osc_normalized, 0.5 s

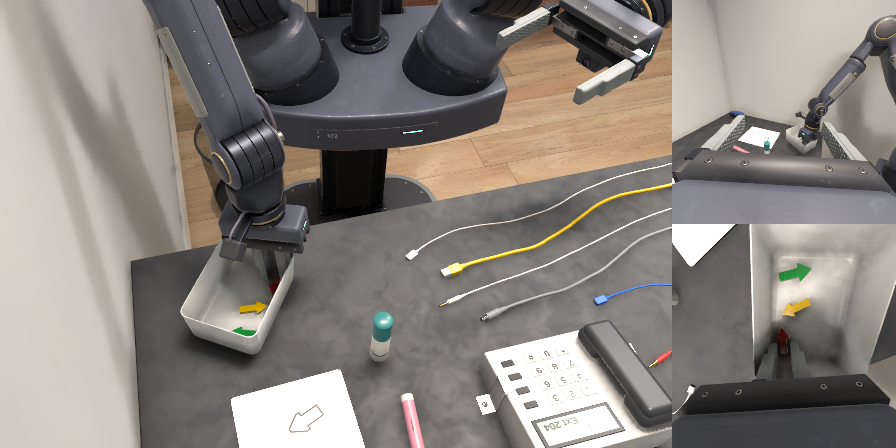R 431 -183 805, 11 7 -99, -28 -96 -9, 18. L 387 144 1121, 47 -88 -7, -88 -47 -4, 110. Camera 928 -139 1562, -60 5 -79, 9 100 0

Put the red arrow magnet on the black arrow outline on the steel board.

[0.002, -0.001, -0.040, 0.000, 0.000, 0.000, 0.68, 0.000, 0.000, 0.000, 0.000, 0.000, 0.000, -1.00]
